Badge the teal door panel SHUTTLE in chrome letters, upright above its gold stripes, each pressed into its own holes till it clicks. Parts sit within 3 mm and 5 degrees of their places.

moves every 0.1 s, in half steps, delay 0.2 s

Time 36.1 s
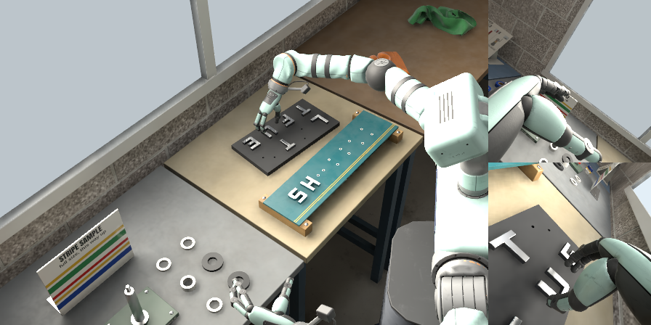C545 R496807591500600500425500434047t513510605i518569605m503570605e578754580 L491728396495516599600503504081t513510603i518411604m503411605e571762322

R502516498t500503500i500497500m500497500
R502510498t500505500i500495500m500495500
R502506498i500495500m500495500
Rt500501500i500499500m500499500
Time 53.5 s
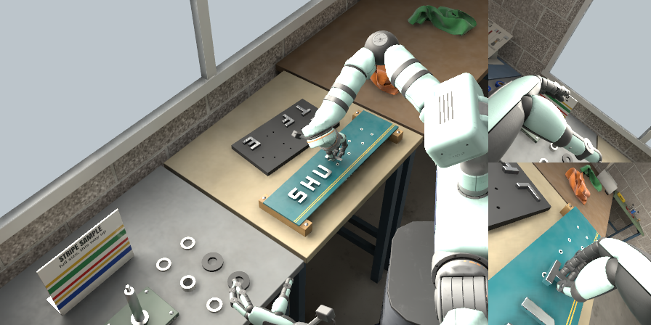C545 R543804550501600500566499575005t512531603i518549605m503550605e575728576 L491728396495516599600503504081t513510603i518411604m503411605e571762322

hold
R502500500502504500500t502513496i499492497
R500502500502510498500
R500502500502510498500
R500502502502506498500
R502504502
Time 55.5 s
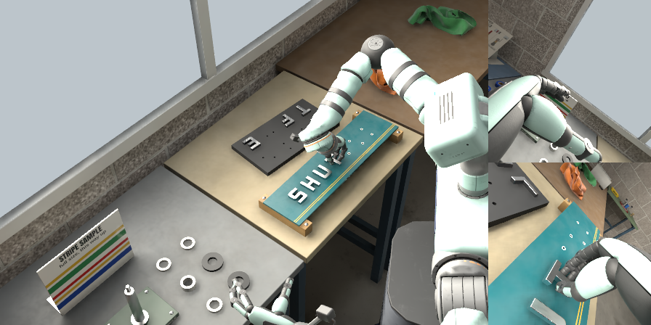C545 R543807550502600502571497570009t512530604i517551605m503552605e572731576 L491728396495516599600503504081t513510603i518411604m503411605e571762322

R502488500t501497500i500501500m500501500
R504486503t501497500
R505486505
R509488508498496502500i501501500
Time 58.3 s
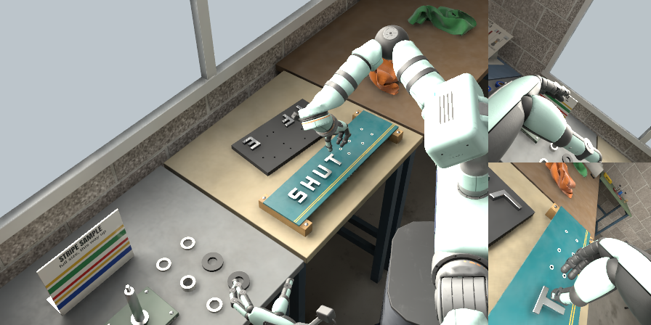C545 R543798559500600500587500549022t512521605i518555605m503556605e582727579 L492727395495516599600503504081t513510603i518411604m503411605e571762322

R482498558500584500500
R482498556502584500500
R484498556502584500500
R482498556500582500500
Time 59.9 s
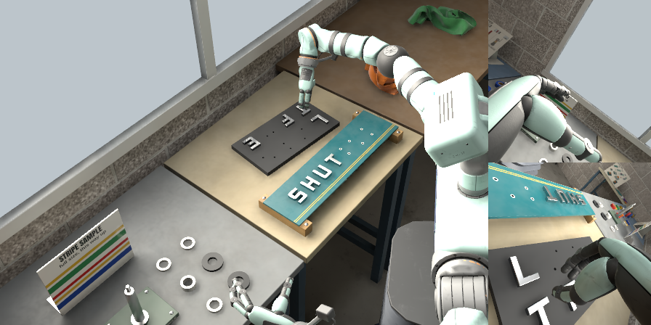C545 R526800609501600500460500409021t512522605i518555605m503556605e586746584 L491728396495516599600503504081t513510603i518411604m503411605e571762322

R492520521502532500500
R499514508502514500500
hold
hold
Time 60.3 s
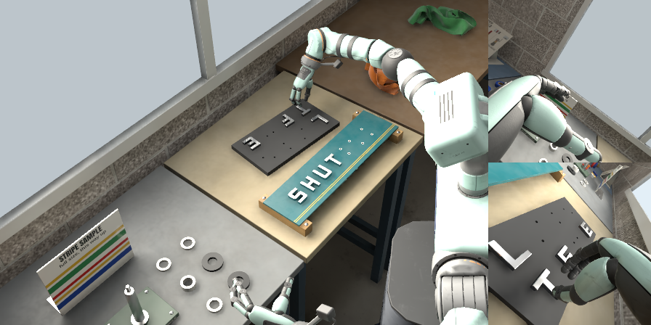C545 R524805617501600499426500432021t512522605i518555605m503556605e589749585 L491727396495516599600503504081t513510603i518411604m503411605e571762322

hold
hold
R500498498
hold
hold
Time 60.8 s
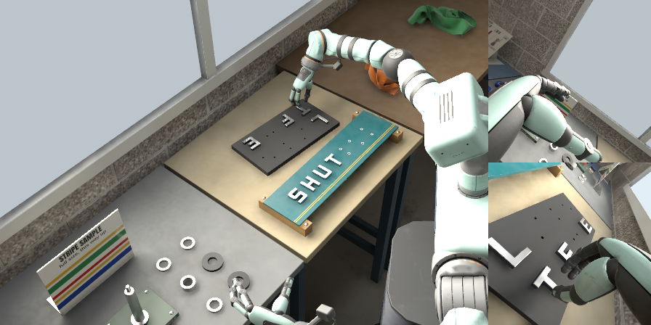C545 R523806617500600500425500433021t512522605i518555605m503556605e590750585 L491728396495516599600503504081t513510603i518411604m503411605e571762322

hold
R503502496
R502510498
R502516498
R502520498
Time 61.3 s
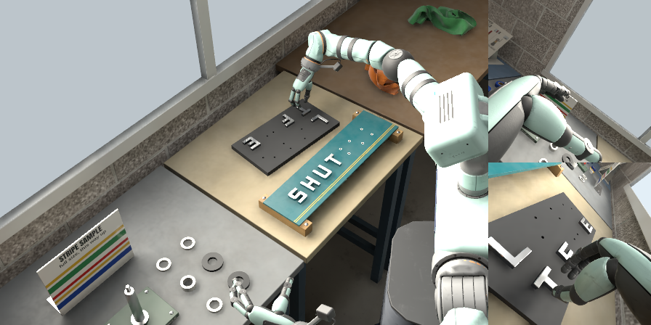C545 R523807617500600500425500433021t512522605i518555605m503556605e590750585 L491728396495516599600503504081t513510603i518411604m503411605e571762322

R502518498
R502514498t500504499i500498500m500498500
R502510498t500506499i500496500m500495500
R502504498
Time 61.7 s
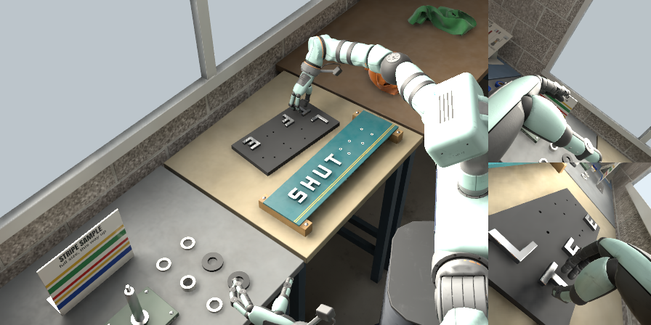C545 R523812617500600500426500433021t512523605i518555605m503556605e589752585 L491728396495516599600503504081t513510603i518411604m503411605e571762322

R502500498t500504500i500496500m500495500
Rt501503500i500498500m500499500
Rt500500501m500498500
Rt500504500i500496500m500495500
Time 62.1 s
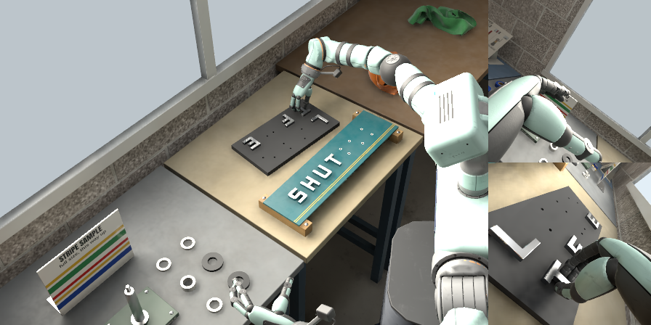C545 R523813617500600500425500433010t513528604i518551605m503551605e588754584 L491728396495516599600503504081t513510603i518411604m503411605e571762322

hold
Rt500501500m500499500
Rt500507498i499497499m501499499
Rt501514495i499493497m501497498
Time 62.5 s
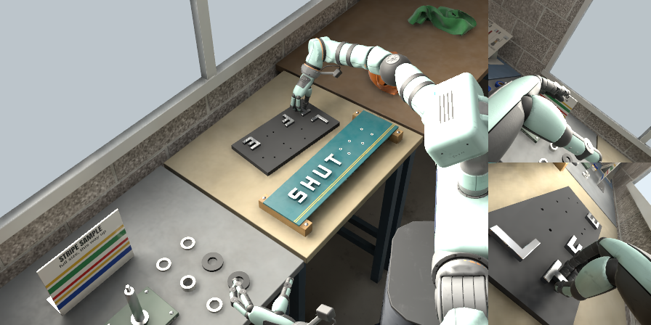C545 R523813617500600500425500433007t513529605i518549606m503548606e588754584 L491728396495516599600503504081t513510603i518411604m503411605e571762322

Rt502518493i499491496m500495497
Rm500494497
Ri499490496m500493497
hold
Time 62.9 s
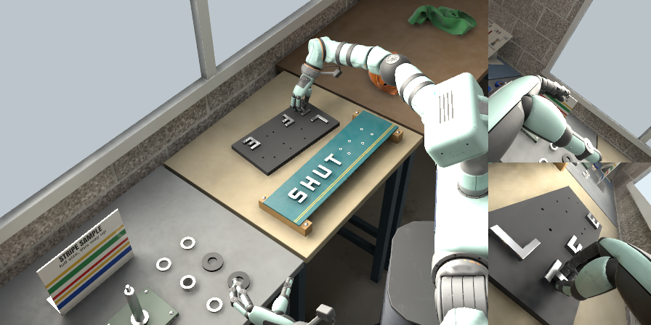C545 R523813617500600500425500433005t513531604i518549605m503549605e588754584 L491728396495516599600503504081t513510603i518411604m503411605e571762322

hold
R500490498
R500482498
R502472498
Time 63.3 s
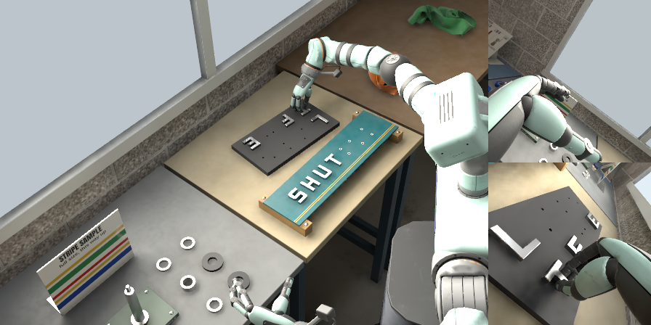C545 R523813617500600500426500433005t513531604i517549605m503548605e588754584 L491728396495516599600503504081t513510603i518411604m503411605e571762322

R503464496
R505460493500494500500
R508458489500484500500
R514462478500464500500
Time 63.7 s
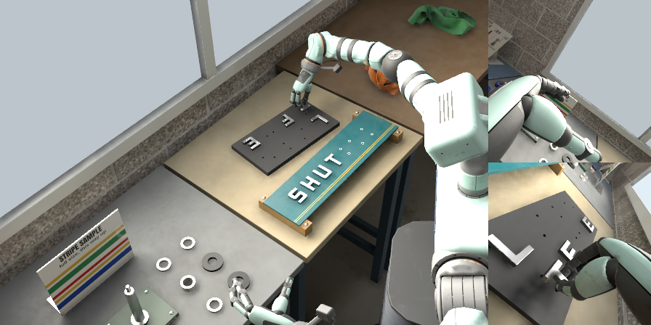C545 R523807616500600500426500433005t513531604i517549605m503548605e590751585 L491728396495516599600503504081t513510603i518411604m503411605e571762322

R518470465500446500500
R524480455500430500500
R527488450498418500500
R527494446498414500500
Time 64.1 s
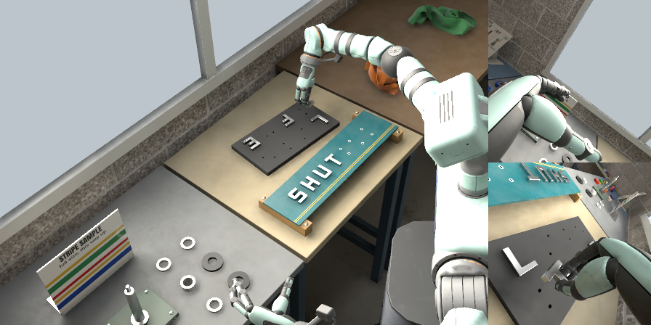C545 R526800611500600501451501413005t513531604i517549605m503548605e589747585 L491728396495516599600503504081t513510603i518411604m503411605e571762322

R529498446500412500500
R532498444500412500500t500516494i500489496
R532496444498412498500
R529498446498412498500
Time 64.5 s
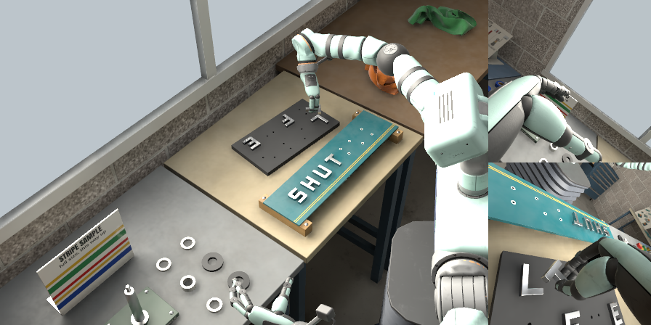C545 R532800600499600501514501401005t513531604i517549605m503548605e585744583 L491728396495516599600503504081t513510603i518411604m503411605e571762322

R529498446500412498500
R529498446500412500500
R529498446498412500500
R529498446498412498500
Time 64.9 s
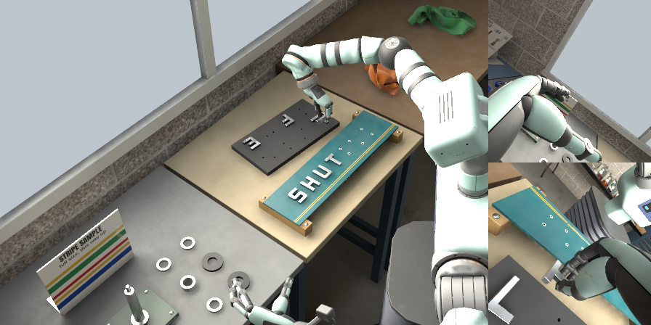C545 R538800588500600501572501431005t512531604i517548605m503548605e586738583 L491728396495516599600503504081t513510603i518411604m503411605e571762322

R529496448500412498500
R529498448500414500500
R529500448498414500500
R529502448498414500500
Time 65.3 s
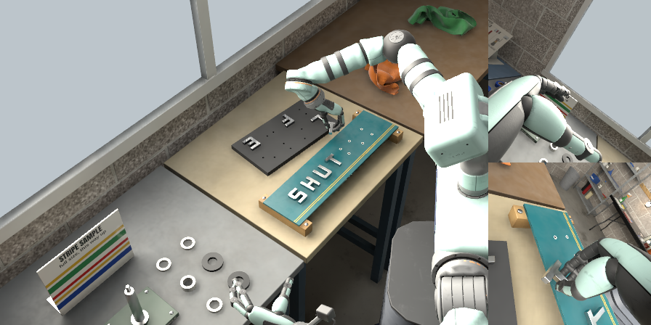C545 R544800577500600500600500492005t512531604i517548605m503548605e588732583 L491728396495516599600503504081t513510603i518411604m503411605e571762322

R529504450500416500500e503480496
R526506456500426500500e499484496
R522508463498440498500
R516510474498460498500
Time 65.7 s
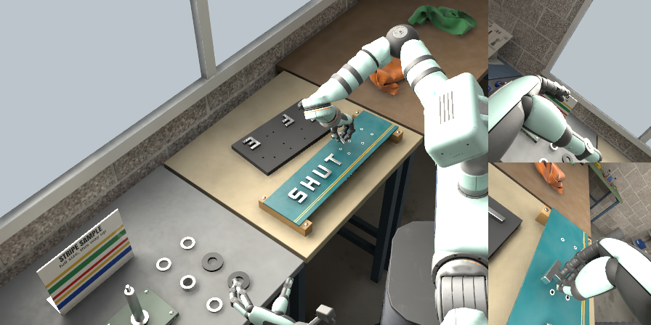C545 R550801565499600501584500554005t512531604i517548605m503548605e589728582 L491728396495516599600503504081t513510603i518411604m503411605e571762322

R508508487500478500500
R505506497500490500500
R504502499498498500500
R502500500
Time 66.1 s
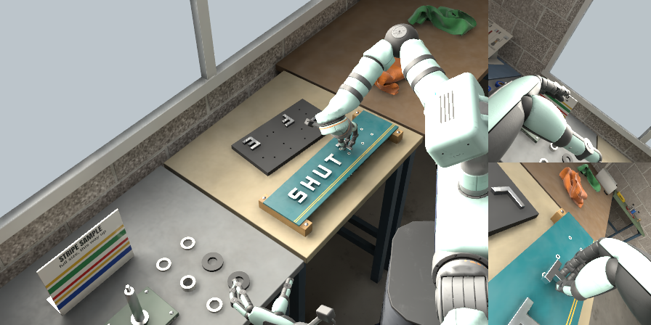C545 R552803561500600500566500575005t512531604i517548605m503548605e588727582 L491728396495516599600503504081t513510603i518411604m503411605e571762322

R502498500
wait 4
R502498502
hold
hold
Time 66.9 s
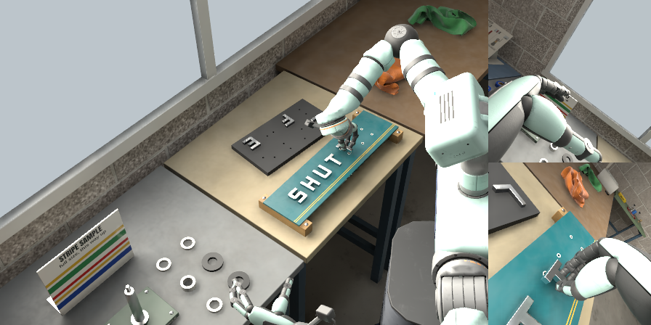C545 R552804560500600500566500575005t512531604i517548605m503548605e589728582 L491728396495516599600503504081t513510603i518411604m503411605e571762322

hold
R502498502502498500500
R502500502502496498500
R502500500502494498500
R502500500502496498500
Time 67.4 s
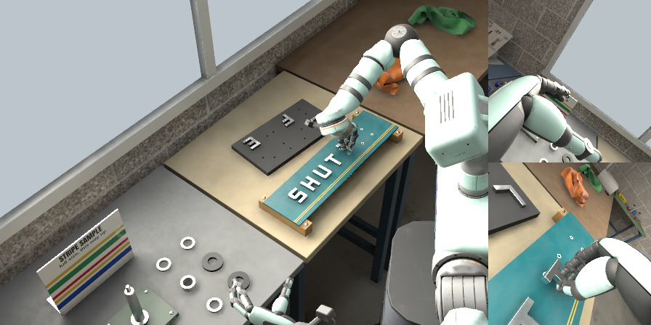C545 R552804561500600500566500575005t512531604i517548605m503548605e588727582 L491728396495516599600503504081t513510603i518411604m503411605e571762322

R502502500502498498500
R502506500
R504508501
R504506501
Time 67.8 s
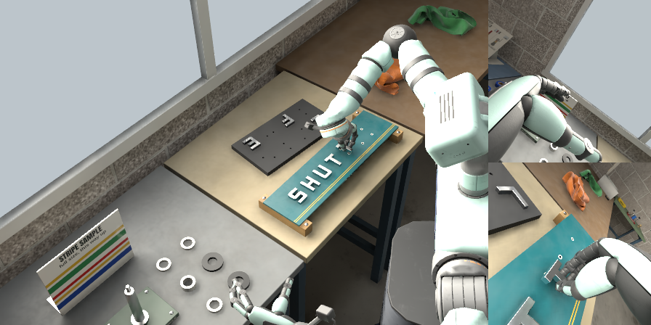C545 R552805561502600502564497577005t512531604i517548605m503548605e587728582 L491728396495516599600503504081t513510603i518411604m503411605e571762322

R502504500
R502502500
hold
hold
